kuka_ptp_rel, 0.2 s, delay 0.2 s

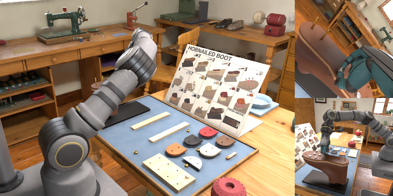R joints 10 54 70 71 -22 60 -50, 467 329 182, 0 0 -100, -8 100 0, 3, tips 14 25 91, 16 46 92, 5 37 55. Torso joints 502. Base. Camera -140 -553 609, 58 69 -43, 76 -64 -1

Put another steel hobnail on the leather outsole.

GRIP(7.1)
SET_thumb({thumb_x 0.0, thumb_y -2.2, thumb_z 0.7})
SET_index({index_x -0.1, index_y 1.0, index_z 0.1})
